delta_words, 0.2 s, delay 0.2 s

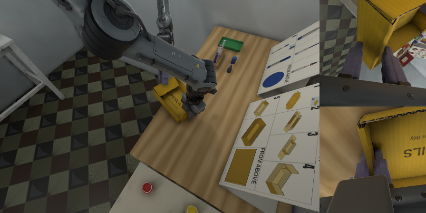R 118 627 354, 0 100 0, -57 0 82, 11. L -4 597 529, -5 63 -78, 40 -70 -59, 34. Base. Camera 1445, -3 84 54, 100 4 0

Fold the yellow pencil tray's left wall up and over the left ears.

R left 2 down 2 tipaway 0 close 1 L left 1 down 9 near 5 tipaway 8 cw 5 tipleft 12 close 8 B500500500
